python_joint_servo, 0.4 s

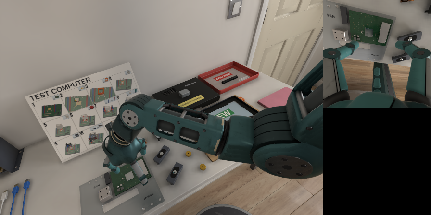R joints -89 9 89 20 -64 147, 52 410 100, 1 -1 -100, 48 -88 1, 97, tips 0 -57 152, 49 28 152, -49 28 153. Torso joints 829. Base. Camera -113 183 559, 65 36 -67, 37 -92 -13
arm.servo_j([-1.561, 0.153, 1.550, 0.348, -1.109, 2.571])
arm.gripper.move(0.097)
arm.move_thumb(0.000, -0.057, 0.152)
arm.move_index(0.049, 0.028, 0.152)
arm.move_middle(-0.049, 0.028, 0.153)
torso.move(0.829)
base.move(0.000, 0.000, 0.000)

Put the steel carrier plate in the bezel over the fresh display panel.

arm.servo_j([-1.657, 0.411, 1.057, 0.527, -0.963, 2.255])
arm.gripper.move(0.098)
arm.move_index(0.049, 0.029, 0.152)
arm.move_middle(-0.049, 0.029, 0.153)
